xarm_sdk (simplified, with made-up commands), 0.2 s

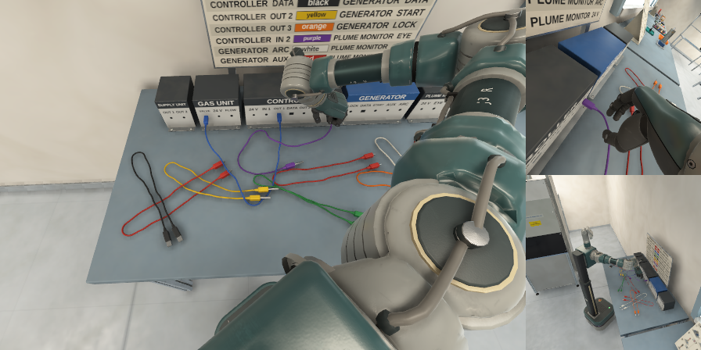R 388 -494 900, 10 -11 -99, -50 -86 4, 24, tips 15 27 124, 24 66 125, 6 66 125, -10 41 65, -21 39 59. Base. Head -37 60. Camera 104 -46 1442, 39 -30 -87, -61 -79 0
arm.set_servo_cartesian([388.5, -493.7, 900.0, 177.4, -8.1, -29.7])
arm.set_gripper_position(210)
arm.move_thumb(15.1, 27.4, 124.1)
arm.move_index(23.8, 66.3, 125.3)
arm.move_middle(6.1, 65.9, 125.1)
arm.move_ring(-9.6, 40.5, 65.1)
arm.move_little(-21.2, 39.0, 58.9)
base.move(0.0, 0.0, 0.0)
head.move(-37.4, 60.3)

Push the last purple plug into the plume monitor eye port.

arm.set_servo_cartesian([391.6, -432.7, 901.3, 176.9, -7.9, -15.6])
arm.set_gripper_position(203)
arm.move_thumb(14.7, 27.4, 124.0)
arm.move_index(24.0, 66.3, 125.2)
arm.move_middle(6.1, 65.5, 125.0)
arm.move_ring(-9.6, 40.5, 66.1)
arm.move_little(-21.0, 39.1, 59.0)
base.move(0.2, -0.1, 0.0)
head.move(-37.3, 60.2)
